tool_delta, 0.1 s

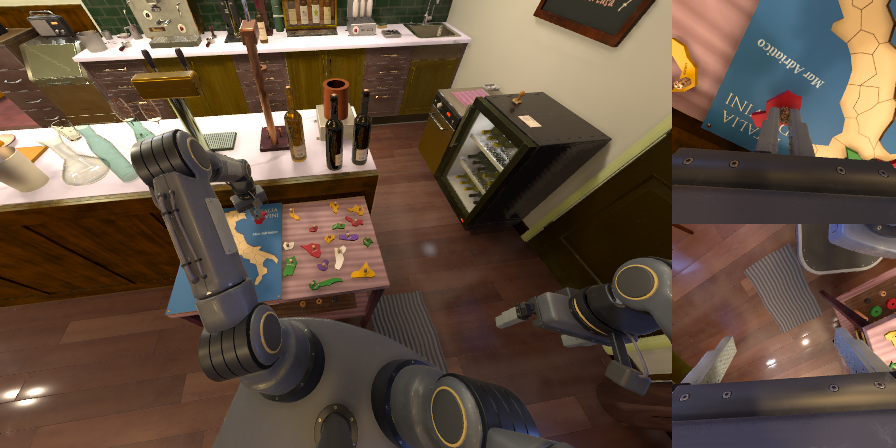R 391 479 89, 0 100 0, -96 0 28, 110. L -310 691 544, 0 100 0, -81 0 -59, 10. Base. Camera 766, 0 81 59, 100 0 0

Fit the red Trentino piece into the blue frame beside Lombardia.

R500500500 L447539500500500517496 B500500500
